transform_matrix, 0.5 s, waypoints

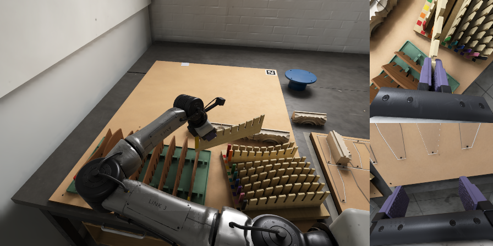R 379 -360 220, 0 0 -100, 0 -100 0, 94. L 452 382 218, 27 -43 -86, -85 -53 -1, 6. Camera -130 357 756, 75 16 -64, 20 -98 -1
right matrix: 1.000 0.000 -0.001 0.379 0.000 -1.000 -0.001 -0.360 -0.001 0.001 -1.000 0.220; gripper: 0.094
left matrix: 0.455 -0.848 0.271 0.452 -0.734 -0.530 -0.425 0.382 0.504 -0.005 -0.864 0.218; gripper: 0.006

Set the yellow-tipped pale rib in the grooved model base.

right matrix: 1.000 0.000 0.000 0.379 0.000 -1.000 0.000 -0.360 0.000 0.000 -1.000 0.220
left matrix: 0.211 -0.967 0.139 0.491 -0.826 -0.253 -0.505 0.231 0.523 -0.008 -0.852 0.220; gripper: 0.000
